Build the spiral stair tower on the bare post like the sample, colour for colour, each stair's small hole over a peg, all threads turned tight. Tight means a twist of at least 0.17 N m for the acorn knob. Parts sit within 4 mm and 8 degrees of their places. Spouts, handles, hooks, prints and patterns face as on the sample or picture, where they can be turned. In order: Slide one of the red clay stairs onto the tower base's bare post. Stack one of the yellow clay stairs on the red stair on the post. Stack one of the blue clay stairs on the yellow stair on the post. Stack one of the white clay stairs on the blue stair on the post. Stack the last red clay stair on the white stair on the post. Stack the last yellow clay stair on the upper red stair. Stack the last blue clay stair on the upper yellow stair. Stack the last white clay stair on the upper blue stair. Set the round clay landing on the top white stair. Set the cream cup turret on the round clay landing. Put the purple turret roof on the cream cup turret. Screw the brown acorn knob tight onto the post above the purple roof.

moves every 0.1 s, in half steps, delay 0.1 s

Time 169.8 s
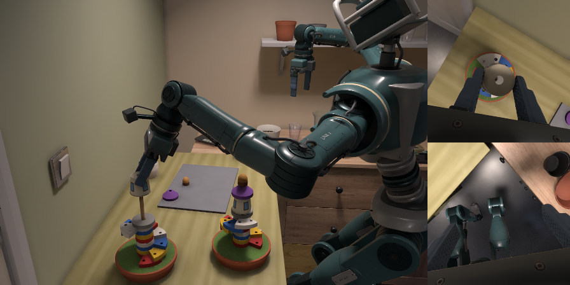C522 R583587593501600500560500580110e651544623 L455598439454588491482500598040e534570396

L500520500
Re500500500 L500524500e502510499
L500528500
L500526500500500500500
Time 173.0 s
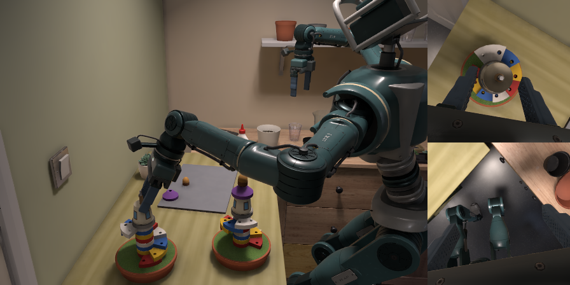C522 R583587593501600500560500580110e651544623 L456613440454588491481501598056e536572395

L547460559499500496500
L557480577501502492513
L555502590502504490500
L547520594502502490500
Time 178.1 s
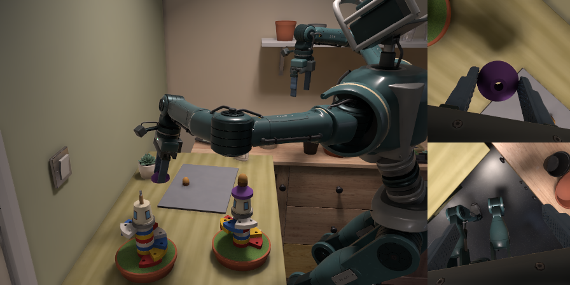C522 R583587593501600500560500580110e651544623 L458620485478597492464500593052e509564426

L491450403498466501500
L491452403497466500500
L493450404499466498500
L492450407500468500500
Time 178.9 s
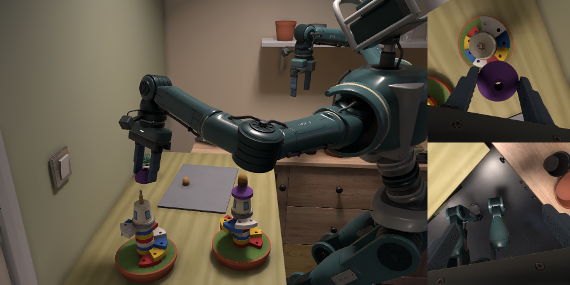C522 R583587593501600500560500580110e651544623 L456601450483597484429500571052e519564411

L497492487
hold
hold
hold
L499500490
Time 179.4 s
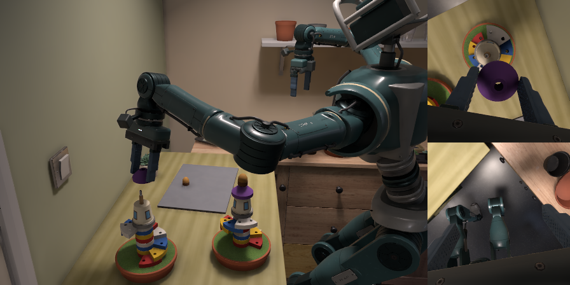C522 R583587593501600500560500580110e651544623 L455600447483597482427500569052e520564410

L498502476
L496506461
L495512457
L497516471
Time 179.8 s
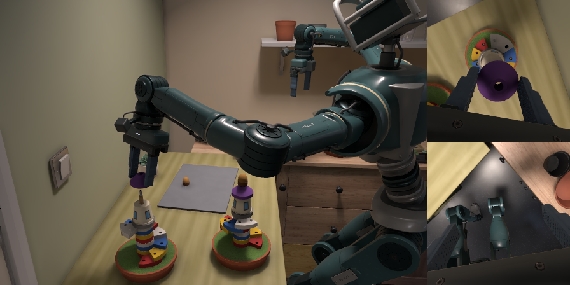C522 R583587593501600500560500580110e651544623 L455601441483597483428500569052e521565408

L500518487
L500520497
L500518500
L500518500
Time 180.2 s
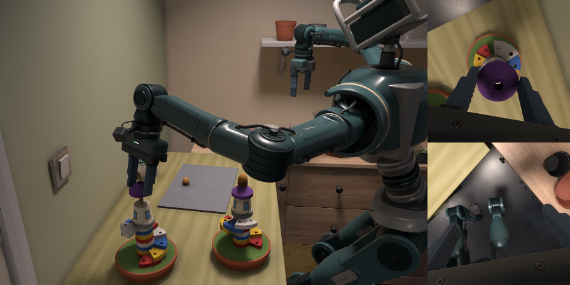C522 R583587593501600500560500580110e651544623 L454605438483597482428500569052e523566406

L500518500
L500518500
L500518500
L500518500
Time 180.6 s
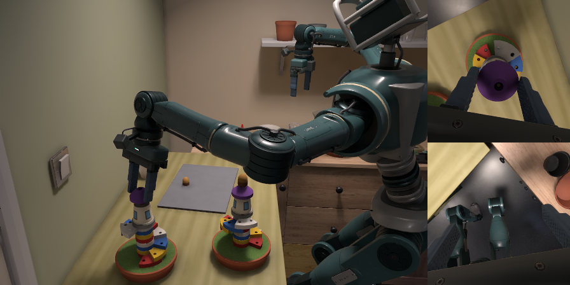C522 R583587593501600500560500580110e651544623 L454609438483597482428500569052e524567405

L500514500
L500512500
L500510500
L500506500
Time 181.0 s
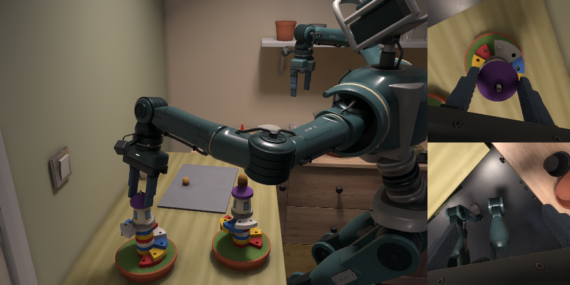C522 R583587593501600500560500580110e651544623 L454612438483597482428500569052e524567405

L500504500500500500516
hold
hold
hold
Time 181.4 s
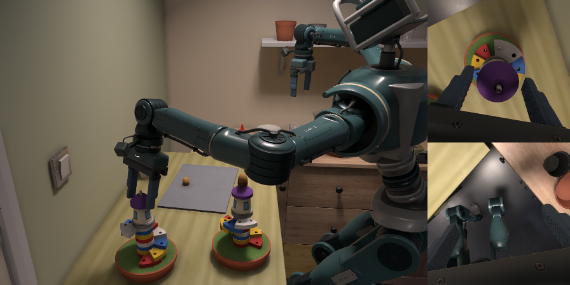C522 R583587593501600500560500580110e651544623 L454612438483597482428500569068e524568405

hold
hold
L501486504
L505470509
L516452526
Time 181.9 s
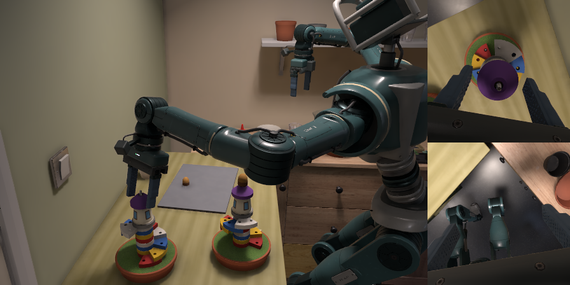C522 R583587593501600500560500580110e651544623 L455610439483597482428500569068e524568405

L529446544
L543462566
L553488581500500497472e487484519
L553514591500498497500
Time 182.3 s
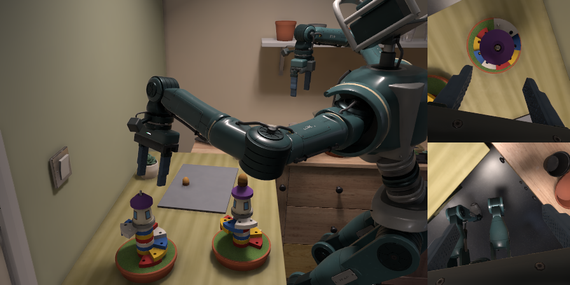C522 R583587593501600500560500580110e651544623 L462602450483597482428500569068e522566407

L549530595502494499500
L543542597503488497500
L538546598505484496500
L531550599506480495500
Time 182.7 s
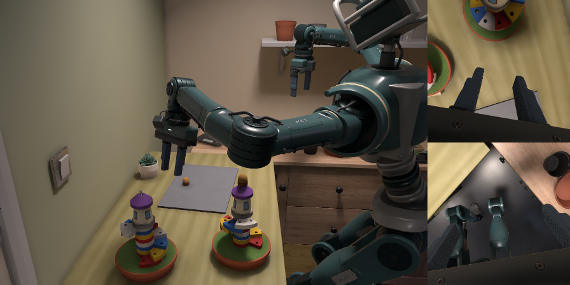C522 R583587593501600500560500580110e651544623 L471608470485597482424500564040e516563414

L526552599508478494500
L521554600508476494500e466498571
L516554599509474495500
L511554600509474495500
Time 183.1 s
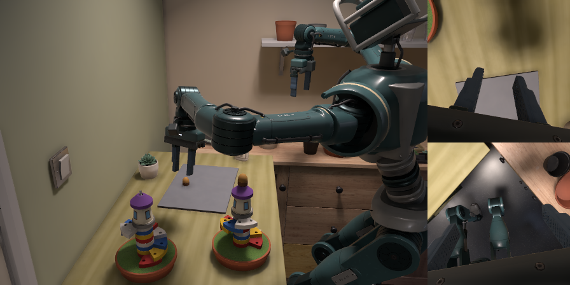C522 R583587593501600500560500580110e651543623 L476620492492599485414501551040e508563428

L508554600509474495500
L503554602510474497500
L498552603512472498500
L495550603512472498500
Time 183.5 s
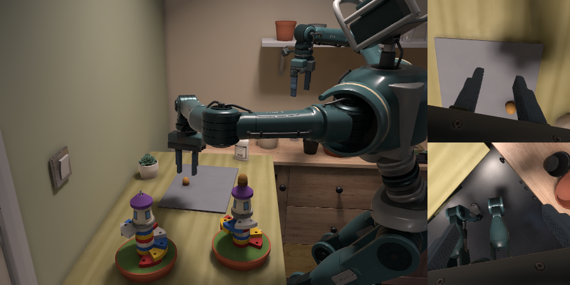C522 R583587593501600500560500580110e651543623 L477631513497600491406501533040e503567446

L491548601512472498500
L488542594510474499500
L487534581508476501500
L491522557506482500500
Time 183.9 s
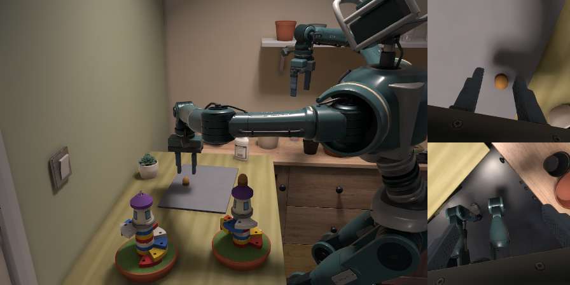C522 R583587593501600500560500580110e651543623 L475641534500600497401501513040e502573465

L493512535506490500500
L496504517503496500500
hold
hold
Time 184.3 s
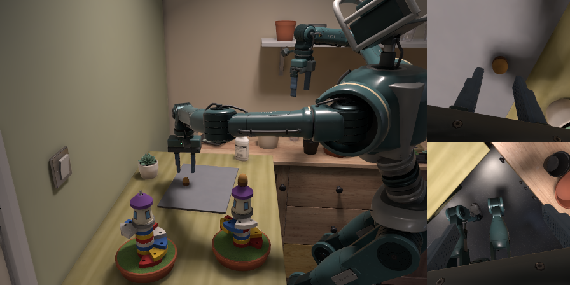C522 R583587593501600500560500580110e651543623 L474644541500600500400500506040e503575473

hold
hold
hold
L497498500
hold
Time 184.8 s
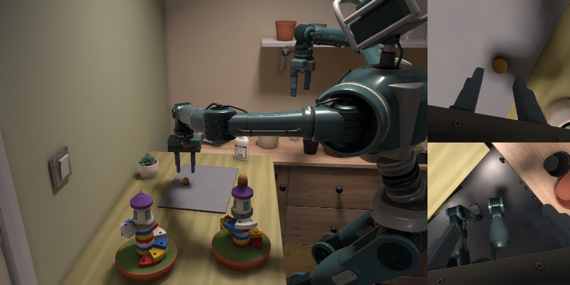C522 R583587593501600500560500580110e651543623 L474644541500600500400500507040e503575473

L499500498
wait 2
L500510500
L500520500
L500532500
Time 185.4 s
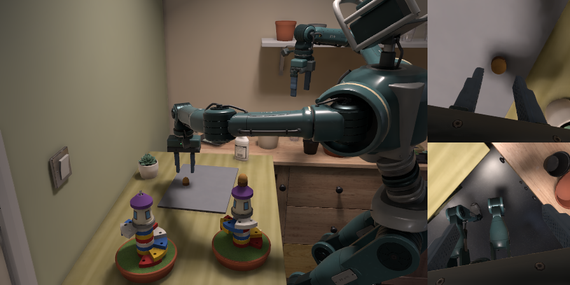C522 R583587593501600500560500580110e651543623 L474644540500600500400500506040e503576473

L500538500
L501536502
L501530502
L502522499
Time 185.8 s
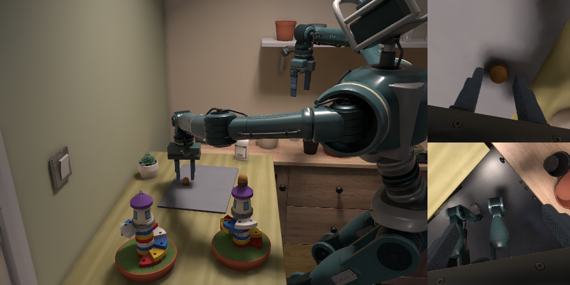C522 R583587593501600500560500580110e651543623 L474651540500600500400500506040e504579475

L500516500
hold
hold
hold
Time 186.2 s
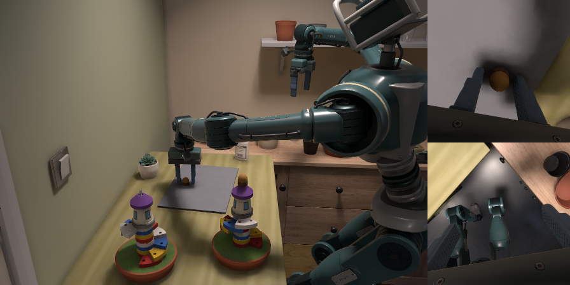C522 R583587593501600500560500580110e651543623 L474655541500600500400500507040e504581475

L500500500500498500475
hold
hold
hold
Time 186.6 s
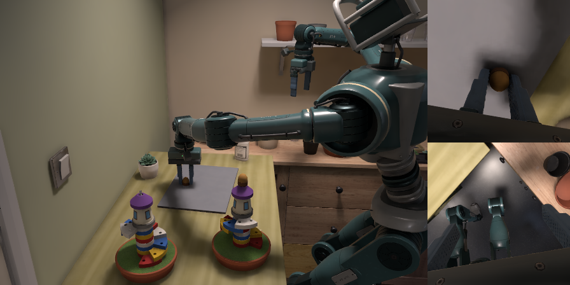C522 R583587593501600500560500580110e651543623 L474655541500600500400500506024e504581475

hold
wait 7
L500488497
L501472492
L498450479e491466468
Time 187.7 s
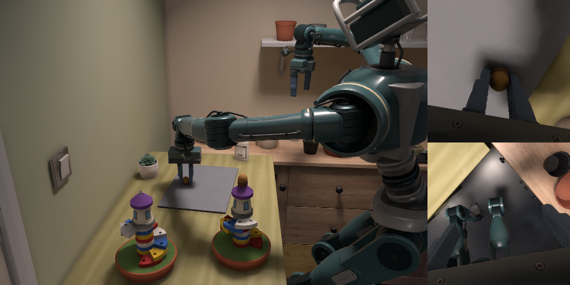C522 R583587593501600500560500580110e651543623 L474653540500600499400500506023e504581475

L494432465
L489424447
L485428429
L481436419
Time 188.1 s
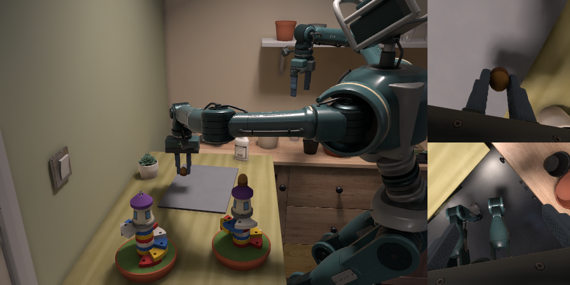C522 R583587593501600500560500580110e651543624 L472639531500600500400500506023e502573466

L480442415500502500500
L479448410500506500500
L478454406499510498500
L477458404499514498500
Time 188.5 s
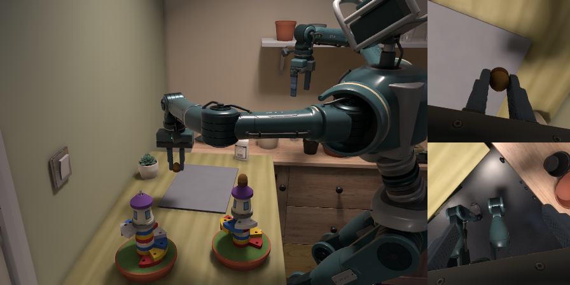C522 R583587593501600500560500580110e651543624 L468627512500600500400500509023e502567448

L477458404500518500500
L478460406500522500500
L477460404500524500500
L479462403497528500500
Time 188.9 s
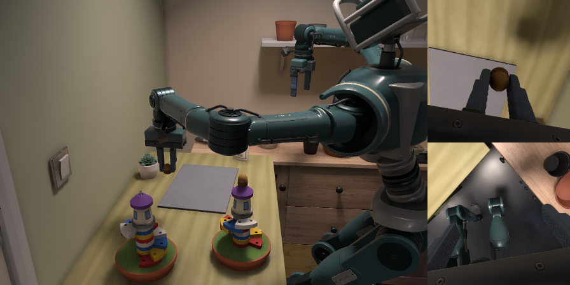C522 R583587593501600500560500580110e651543624 L463617489500600501403500525023e508565429

L479460403498530501500
L480460405498532501500
L481460403500532500500
L483460402500534500500
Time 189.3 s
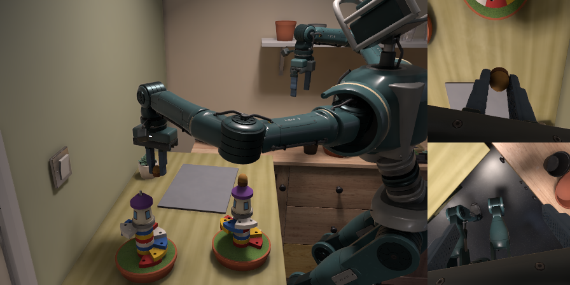C522 R583587593501600500560500580110e651543624 L460610471500600500410500544023e512564421

L484460406498534501500
L486464415497532500500
L490470430497526500500
L494480450500518500500
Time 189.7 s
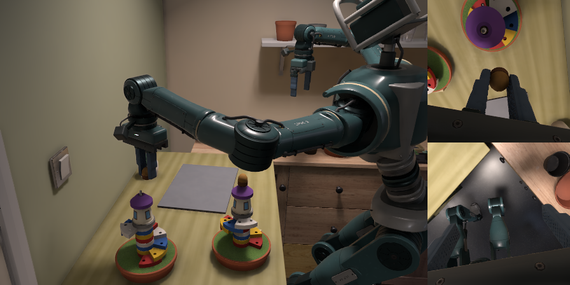C522 R583587593501600500560500580110e651543624 L457602452500600500423500563023e517564413

L497488469500510500500
L498494486
hold
hold
